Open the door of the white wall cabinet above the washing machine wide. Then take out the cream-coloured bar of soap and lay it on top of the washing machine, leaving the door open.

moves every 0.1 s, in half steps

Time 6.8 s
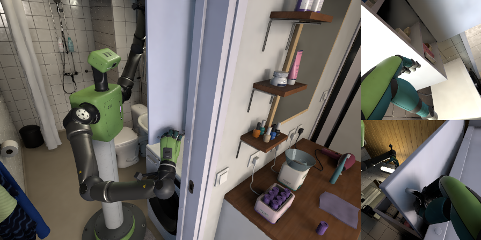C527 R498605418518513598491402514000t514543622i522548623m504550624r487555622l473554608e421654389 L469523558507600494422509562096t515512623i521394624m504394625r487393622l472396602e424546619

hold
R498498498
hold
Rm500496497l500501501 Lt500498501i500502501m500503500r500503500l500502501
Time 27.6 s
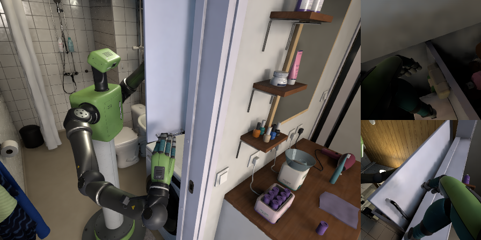C527 R493603391518513598491401514096t515488623i521604625m504606625r488607621l472604602e424642385 L542535488571544556437502578095t515509624i521399625m504398626r487400622l472398604e466551550

L499500490491498509500
L499500490491498509500
L499502490493498507500
L499502492493498507500i500498499
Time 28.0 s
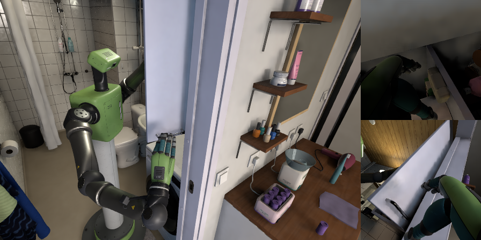C527 R493603391518513598491401514096t515488623i521604625m504606625r488607621l472604602e424642385 L542536486567551554436503577096t515512623i521396625m504394625r487394622l472396602e465552545

L499500490491498507500
L499498490491498507500
L499500492493498507500
L499500492493498507500
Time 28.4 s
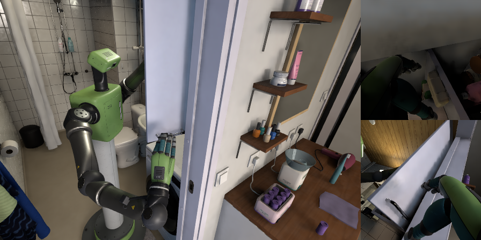C527 R493603391518513598491401514096t515488623i521604625m504606625r488607621l472604602e424642385 L542536484563558551435504576096t515512623i521398625m504394625r487394622l472396602e464552541

L499500492493498507500
L497500492494498505500
hold
hold
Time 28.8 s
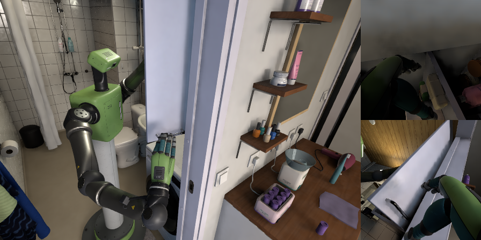C527 R493603391518513598491401514096t515488623i521604625m504606625r488607621l472604602e424642385 L541536483561562550434505575096t515512623i521398625m504394625r487394622l472396602e463552538

hold
hold
hold
hold
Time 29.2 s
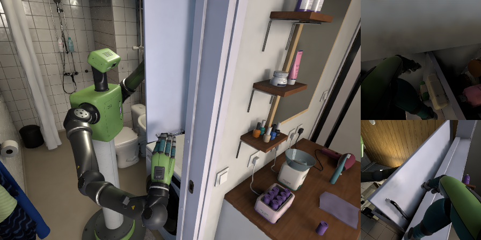C527 R493603391518513598491401514096t515488623i521604625m504606625r488607621l472604602e424642385 L541536483561562550434505575096t515512623i521398625m504394625r487394622l472396602e463552538

hold
hold
hold
hold
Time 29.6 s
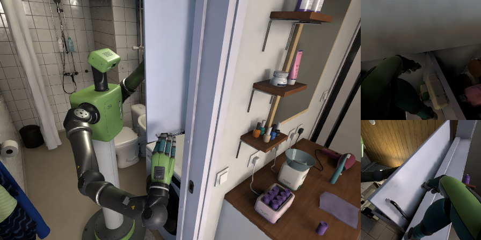C527 R493603391518513598491401514096t515488623i521604625m504606625r488607621l472604602e424642385 L541536483561562550434505575096t515512623i521398625m504394625r487394622l472396602e463552538

hold
hold
hold
hold
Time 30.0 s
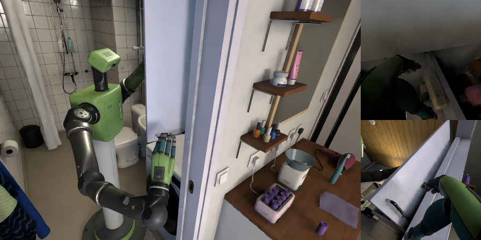C527 R493603391518513598491401514096t515488623i521604625m504606625r488607621l472604602e424642385 L541536483561562550434505575096t515512623i521398625m504394625r487394622l472396602e463552538

hold
hold
L511512513496508502500t500490502i500503500m500505500r500505500l500504502
L523524524496516504500t500484502i500509500m500511500r500511500l500508504
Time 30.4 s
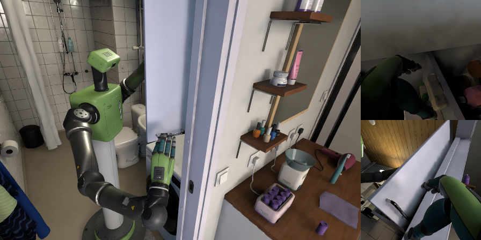C527 R493603391518512598491401514096t515488623i521604625m504606625r488607621l472604602e424642385 L543538484562563547437505577092t515507624i521402627m504397625r487397622l472399604e464553541

L530532531496514504500t500485501i500508499m500512500r500510499l500507504e531508563
L524534521498508504500t500491500i500505499m500512500r500510499l500505503
L515528512t502504500i500498499m500505500r500504500l501507503
L513520511i500498500m500505500r500506500l501504502
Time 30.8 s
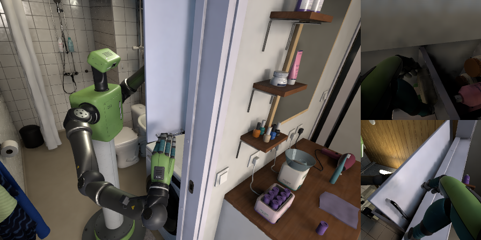C527 R493603391518513598491401514096t515488623i521604625m504606625r488607621l472604602e424642385 L547543488564564543441505580079t514501625i521406625m503408625r488408622l472407608e469555551

L509514507t501490500i500504500m501501500l500505502
Lt501477500i500509501m501503500
Lt501471499i500513501m501505500
Lt500476499m500508500
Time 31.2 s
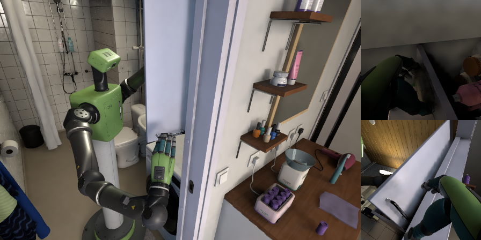C527 R493603391518513598491401514096t515488623i521604625m504606625r488607621l472604602e424642385 L548544489563564543441505580075t515497625i521407625m504406625r488412621l472411609e470555552

Lt500478499m500509500
hold
hold
hold
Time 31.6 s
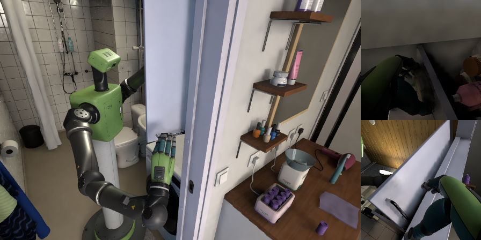C527 R493603391518513598491401514096t515488623i521604625m504606625r488607621l472604602e424642385 L548544489563565543441505580075t514497625i521407625m504407625r488412621l472411609e470555552

L498494498
L496486496
L489480491
L483478488
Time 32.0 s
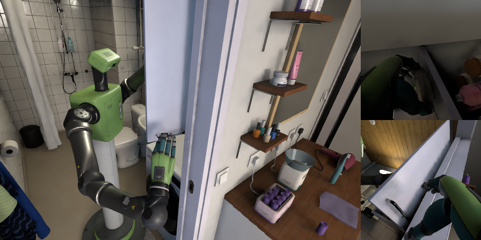C527 R493603391518513598491401514096t515488623i521604625m504606625r488607621l472604602e424642385 L546542487563565543441504580075t514497625i522407626m504406625r488412621l472411609e469554550

L476480481
L469484475
L469488475
L476490481
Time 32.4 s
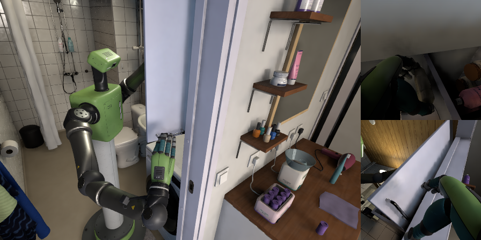C527 R493603391518513598491401514096t515488623i521604625m504606625r488607621l472604602e424642385 L541539483563565543441505580075t514497625i522407626m504406625r488412621l472411609e466553545

L487494489
L494498497
Lt499478499m501509500
hold
